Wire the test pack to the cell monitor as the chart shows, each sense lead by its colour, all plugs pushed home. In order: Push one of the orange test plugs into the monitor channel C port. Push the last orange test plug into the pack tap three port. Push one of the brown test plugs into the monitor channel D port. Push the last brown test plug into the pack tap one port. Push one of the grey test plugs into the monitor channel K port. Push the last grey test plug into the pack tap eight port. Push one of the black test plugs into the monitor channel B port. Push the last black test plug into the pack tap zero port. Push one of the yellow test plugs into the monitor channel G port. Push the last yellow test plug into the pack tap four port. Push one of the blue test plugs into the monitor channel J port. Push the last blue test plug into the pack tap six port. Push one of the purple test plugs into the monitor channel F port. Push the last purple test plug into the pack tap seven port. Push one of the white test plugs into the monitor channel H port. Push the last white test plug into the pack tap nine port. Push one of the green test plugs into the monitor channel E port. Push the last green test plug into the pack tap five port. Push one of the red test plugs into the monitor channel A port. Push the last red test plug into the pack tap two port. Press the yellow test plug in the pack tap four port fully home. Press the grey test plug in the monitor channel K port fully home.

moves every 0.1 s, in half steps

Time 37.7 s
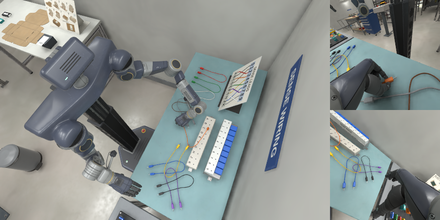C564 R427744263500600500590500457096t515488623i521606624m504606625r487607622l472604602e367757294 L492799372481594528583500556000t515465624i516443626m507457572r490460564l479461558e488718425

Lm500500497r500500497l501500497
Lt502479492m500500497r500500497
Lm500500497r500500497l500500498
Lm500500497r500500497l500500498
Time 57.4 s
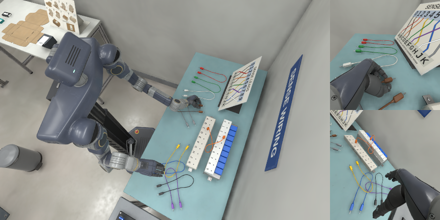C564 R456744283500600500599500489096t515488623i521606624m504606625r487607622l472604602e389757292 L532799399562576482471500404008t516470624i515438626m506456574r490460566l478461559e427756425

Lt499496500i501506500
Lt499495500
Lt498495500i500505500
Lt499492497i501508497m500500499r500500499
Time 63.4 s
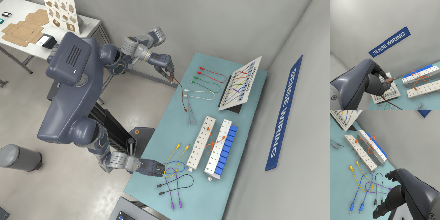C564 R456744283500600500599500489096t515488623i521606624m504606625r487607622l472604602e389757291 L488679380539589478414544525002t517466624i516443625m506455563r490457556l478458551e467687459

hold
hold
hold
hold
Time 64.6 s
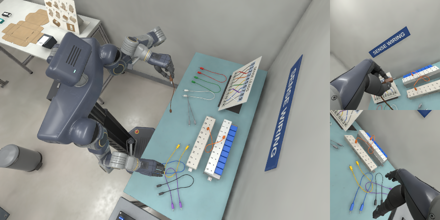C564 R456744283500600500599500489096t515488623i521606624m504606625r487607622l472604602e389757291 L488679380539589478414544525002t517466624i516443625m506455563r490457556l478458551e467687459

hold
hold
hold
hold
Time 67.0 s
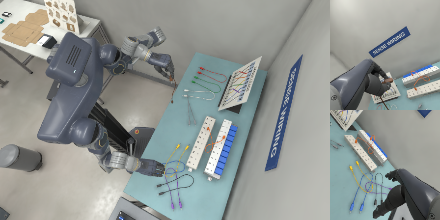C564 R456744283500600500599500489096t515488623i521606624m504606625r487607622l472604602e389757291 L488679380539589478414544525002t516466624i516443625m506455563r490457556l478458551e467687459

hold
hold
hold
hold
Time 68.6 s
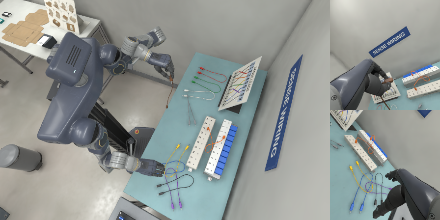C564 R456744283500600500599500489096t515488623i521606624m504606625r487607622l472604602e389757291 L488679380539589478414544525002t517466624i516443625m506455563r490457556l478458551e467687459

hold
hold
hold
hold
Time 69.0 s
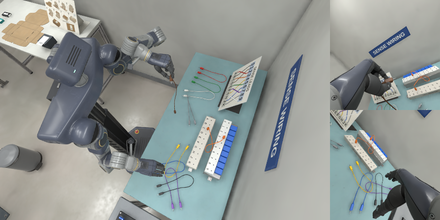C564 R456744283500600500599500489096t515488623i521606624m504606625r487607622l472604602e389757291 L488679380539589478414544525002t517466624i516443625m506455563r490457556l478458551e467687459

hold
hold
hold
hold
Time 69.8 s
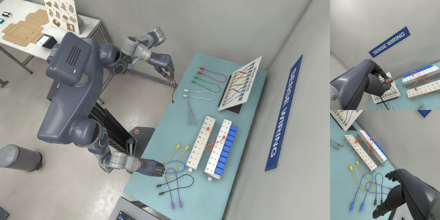C564 R456744283500600500599500489096t515488623i521606624m504606625r487607622l472604602e389757291 L488679380539589478414544525002t517466624i516443625m506455563r490457556l478458551e467687459

hold
hold
Lt500490497
hold
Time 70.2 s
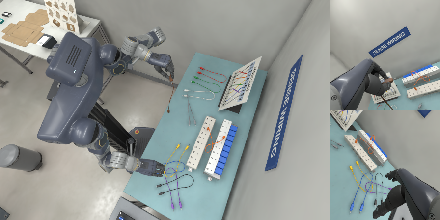C564 R456744283500600500599500489096t515488623i521606624m504606625r487607622l472604602e389757291 L488679380539589478414544525002t517466624i516443625m506455563r490457556l478458551e467687459

hold
hold
hold
hold
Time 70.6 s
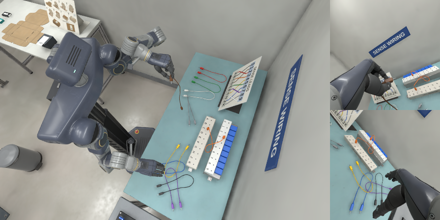C564 R456744283500600500599500489096t515488623i521606624m504606625r487607622l472604602e389757291 L488679380539589478414544525002t517466624i516443625m506455563r490457556l478458551e467687459

hold
hold
hold
hold
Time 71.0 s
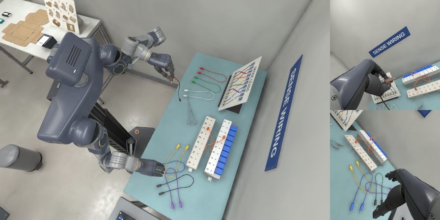C564 R456744283500600500599500489096t515488623i521606624m504606625r487607622l472604602e389757291 L488679380539589478414544525002t517466624i516443625m506455563r490457556l478458551e467687459

hold
hold
hold
hold
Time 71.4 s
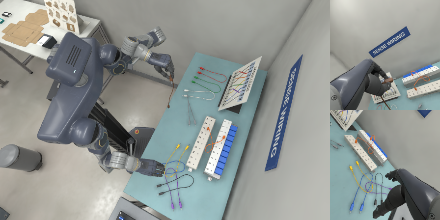C564 R456744283500600500599500489096t515488623i521606624m504606625r487607622l472604602e389757291 L488679380539589478414544525002t517466624i516443625m506455563r490457556l478458551e467687459

hold
hold
hold
hold
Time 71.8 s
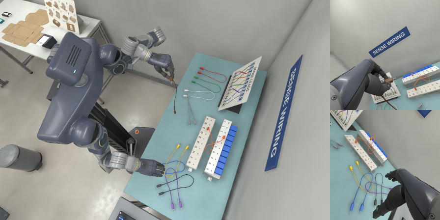C564 R456744283500600500599500489096t515488623i521606624m504606625r487607622l472604602e389757291 L488679380539589478414544525002t517466624i516443625m506455563r490457556l478458551e467687459

hold
hold
hold
hold
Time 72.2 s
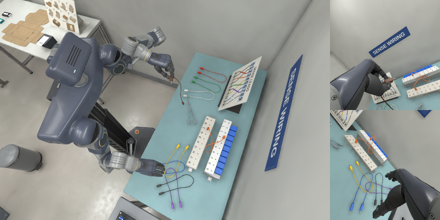C564 R456744283500600500599500489096t515488623i521606624m504606625r487607622l472604602e389757291 L488679380539589478414544525002t517466624i516443625m506455563r490457556l478458551e467687459

hold
hold
hold
hold
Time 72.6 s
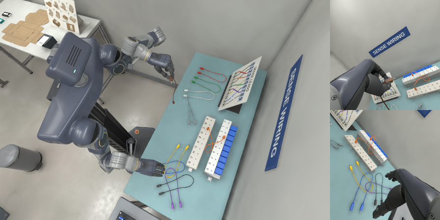C564 R456744283500600500599500489096t515488623i521606624m504606625r487607622l472604602e389757291 L488679380539589478414544525002t517466624i516443625m506455563r490457556l478458551e467687459

hold
hold
hold
hold
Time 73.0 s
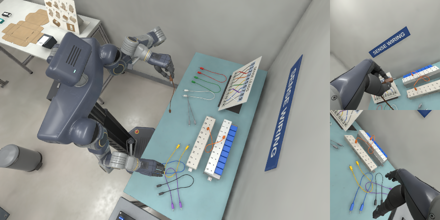C564 R456744283500600500599500489096t515488623i521606624m504606625r487607622l472604602e389757291 L488679380539589478414544525002t517466624i516443625m506455563r490457556l478458551e467687459

hold
hold
hold
hold
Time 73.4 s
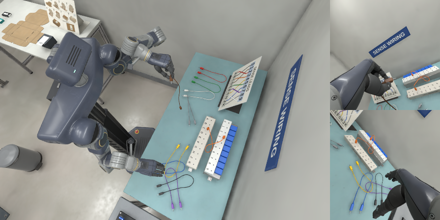C564 R456744283500600500599500489096t515488623i521606624m504606625r487607622l472604602e389757291 L488679380539589478414544525002t517466624i516443625m506455563r490457556l478458551e467687459

hold
hold
hold
hold
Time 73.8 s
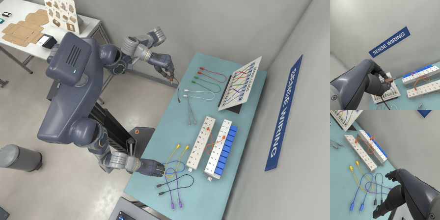C564 R456744283500600500599500489096t515488623i521606624m504606625r487607622l472604602e389757291 L488679380539589478414544525002t517466624i516443625m506455563r490457556l478458551e467687459

hold
hold
hold
hold
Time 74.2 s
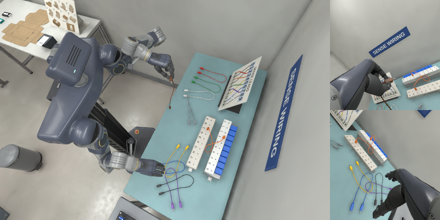C564 R456744283500600500599500489096t515488623i521606624m504606625r487607622l472604602e389757291 L488679380539589478414544525002t517466624i516443625m506455563r490457556l478458551e467687459

hold
hold
hold
hold
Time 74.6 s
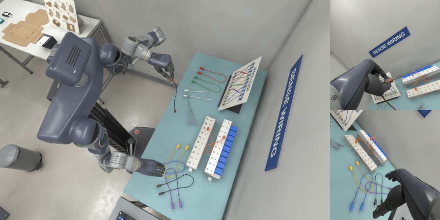C564 R456744283500600500599500489096t515488623i521606624m504606625r487607622l472604602e389757291 L488679380539589478414544525002t517466624i516443625m506455563r490457556l478458551e467687459

hold
hold
hold
hold
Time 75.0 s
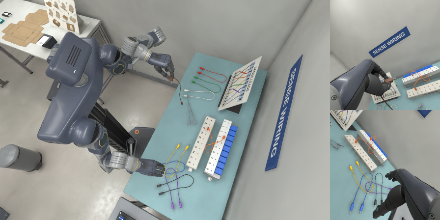C564 R456744283500600500599500489096t515488623i521606624m504606625r487607622l472604602e389757291 L488679380539589478414544525002t517466624i516443625m506455563r490457556l478458551e467687459

hold
hold
hold
hold
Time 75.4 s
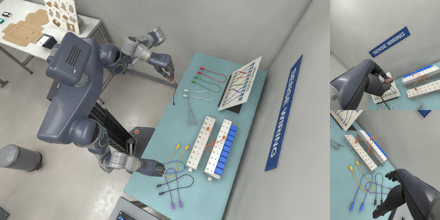C564 R456744283500600500599500489096t515488623i521606624m504606625r487607622l472604602e389757291 L488679380539589478414544525002t517466624i516443625m506455563r490457556l478458551e467687459

Lt499490497
hold
hold
hold
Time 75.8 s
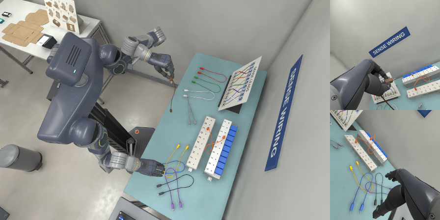C564 R456744283500600500599500489096t515488623i521606624m504606625r487607622l472604602e389757291 L488679380539589478414544525002t516466624i516443625m506455563r490457556l478458551e467687459

hold
hold
hold
hold
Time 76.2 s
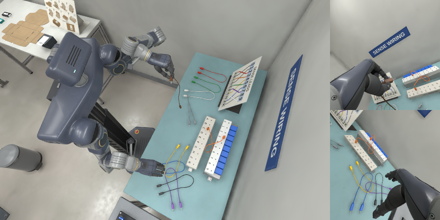C564 R456744283500600500599500489096t515488623i521606624m504606625r487607622l472604602e389757291 L488679380539589478414544525002t516466624i516443625m506455563r490457556l478458551e467687459

hold
hold
hold
hold
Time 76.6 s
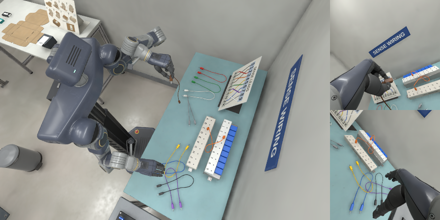C564 R456744283500600500599500489096t515488623i521606624m504606625r487607622l472604602e389757291 L488679380539589478414544525002t516466624i516443625m506455563r490457556l478458551e467687459

hold
Lt502490497
hold
hold
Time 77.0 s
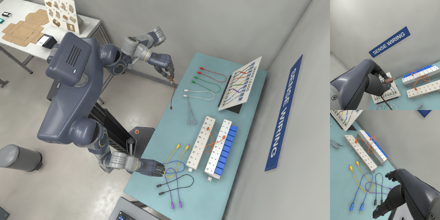C564 R456744283500600500599500489096t515488623i521606624m504606625r487607622l472604602e389757291 L488679380539589478414544525002t517466624i516443625m506455563r490457556l478458551e467687459

L471506464511512500500e501444498
L446514430523522501500e507388483
L438524420530522501500t500489497i502512496e526388448
L441534422530522501500t500487496i502514495e541426415
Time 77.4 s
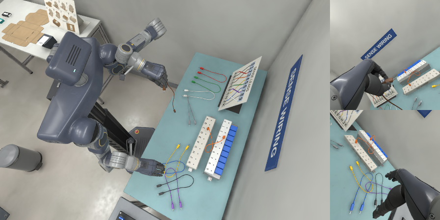C564 R456744283500600500599500489096t515488623i521606624m504606625r487607622l472604602e389757292 L478683367537592489419538544002t516467624i516444625m506455563r490457556l478458551e470670454

L451550435531520504500t501484495i503516494e540454413
L464564451533518505500t501482494i503518492
L477576467530518506500t502480493i504520491
L487586479530520506500t502478492i504522490
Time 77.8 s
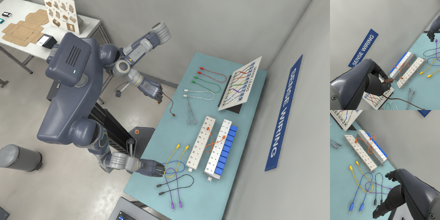C564 R456744283500600500599500489096t515488623i521606624m504606625r487607622l472604602e389757291 L471696357533594504424524560002t516466624i516444625m506455563r490457556l478458551e477662437

L497594490529522503500e514522482
L507598492523524501500e509530499
L520590493515528495500e502540522
L528578494508532490500e494544545
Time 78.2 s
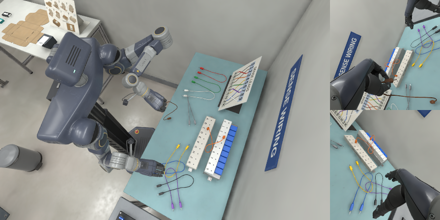C564 R456744283500600500599500489096t515488623i521606624m504606625r487607622l472604602e389757292 L474719355537592515439511579002t516466624i518444625m506455563r490457556l478458551e479668436

L534562497499534487500
L536548497493534484500
L536538497491532481500t504478492
L536534495489530478500
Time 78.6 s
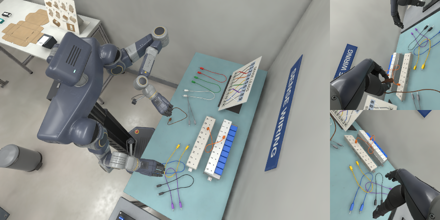C564 R456744283500600500599500489096t515488623i521606624m504606625r487607622l472604602e389757291 L483730353550587501462520590002t516466624i518444625m506455563r490457556l478458551e475678449

L539530494489530478500
L543530496489530478500e457540558
Re500500500 L547534496492528477500e461540547
L554538494495528476500e470538531
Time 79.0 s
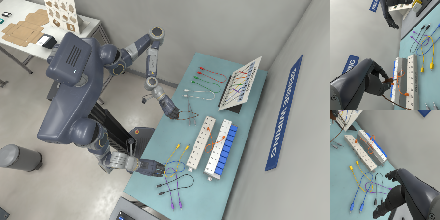C564 R456744283500600500599500489096t515488623i521606624m504606625r487607622l472604602e389757290 L492736351560579487483529594002t517466624i518444625m506455563r490457556l478458551e467687460

L563544489498530478500e483532515
L572550488504530480500e498522499
L580552485511528483500e517508479
L583554482515526485500e530500463
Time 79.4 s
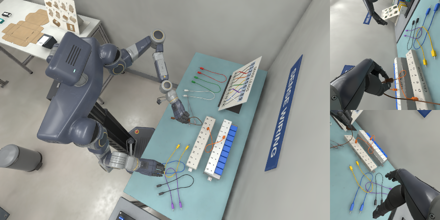C564 R456744283500600500599500489096t515488623i521606624m504606625r487607622l472604602e389757292 L510749347567570474511525596002t517466624i518444625m506455563r490457556l478458551e467692459

L583556482517526485500t505478492
L580558483516526487500
L575562485518524488500
L566570486518524488500
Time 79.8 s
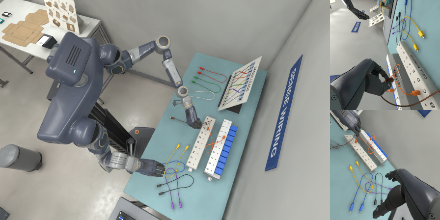C564 R456744283500600500599500489096t515488623i521606624m504606625r487607622l472604602e389757292 L527762343569566470532509594002t519466624i518444625m506455563r490457556l478458551e475692447

L552580489516524487500
L536586491515520489500
L519574495509512493500
L505552498503506497500
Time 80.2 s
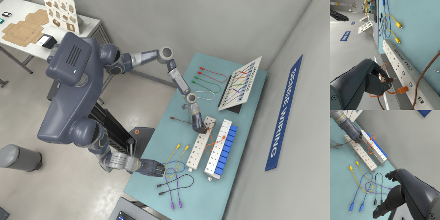C564 R456744283500600500599500489096t515488623i521606624m504606625r487607622l472604602e389757292 L534780341569565467544499590002t519466624i518444625m506455563r490457556l478458551e478702437

L500524500t501481493i501519492
Lt501488496i500512495
L497498501t500490497i500509497
hold
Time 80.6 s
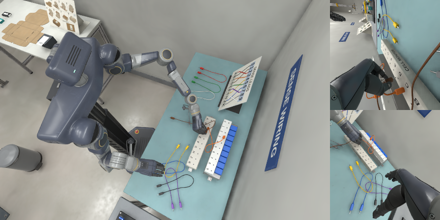C564 R456744283500600500599500489096t515488623i521606624m504606625r487607622l472604602e389757292 L534782341569565467544499590002t519466624i516443625m506455563r490457556l478458551e477705436

L498500499501500498500
L498500499505500493500t500491497i502511496
L496502498509500489500
L497502497512500487500
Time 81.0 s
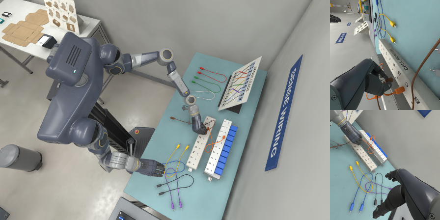C564 R456744283500600500599500489096t515488623i521606624m504606625r487607622l472604602e389757292 L534782341572563469544494590002t519466624i516443625m506455563r490457556l478458551e478705435

L499502497512500487500
L498502499
L497504501t499490497
L497506501501500498500
